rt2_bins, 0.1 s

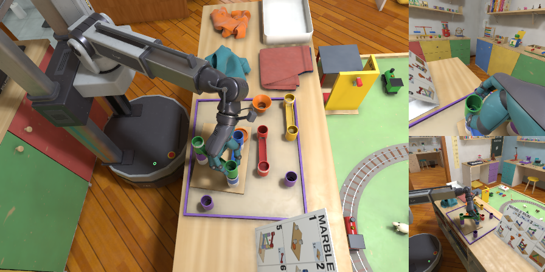R 571 -527 919, 31 -43 -85, -82 -57 -2, 31, tips 15 22 122, 24 68 123, 6 68 123, -8 29 64, -17 31 56. Base. Camera 607 -832 1662, -13 48 -87, 99 3 -14

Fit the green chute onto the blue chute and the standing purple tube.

0 128 128 128 129 128 127 212 128 128 128 128 128 128 128 128 128 128 128 128 128 128 128 128 128 128
